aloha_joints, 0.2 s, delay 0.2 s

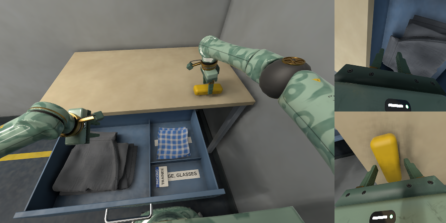R joints 95 17 -97 38 113 -101 -36, 670 -269 839, 0 -20 -98, 100 1 0, 73. L joints 53 61 -57 132 76 -97 2, 459 248 844, 42 -6 -91, -91 0 -42, 35. Torso joints 254. Base. Head -6 52. Camera 177 -7 1282, 62 -6 -79, -10 -100 0
[0.933, 1.071, -1.002, 2.301, 1.327, -1.700, 0.041, 0.32, 1.653, 0.296, -1.685, 0.669, 1.981, -1.771, -0.627, 0.67, 0.254, 0.000, 0.000, 0.000, -0.100, 0.902]

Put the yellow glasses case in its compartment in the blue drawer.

[0.933, 1.071, -1.002, 2.302, 1.327, -1.700, 0.042, 0.32, 1.625, 0.289, -1.682, 0.646, 1.953, -1.735, -0.650, 0.63, 0.254, 0.000, 0.000, 0.000, -0.100, 0.902]
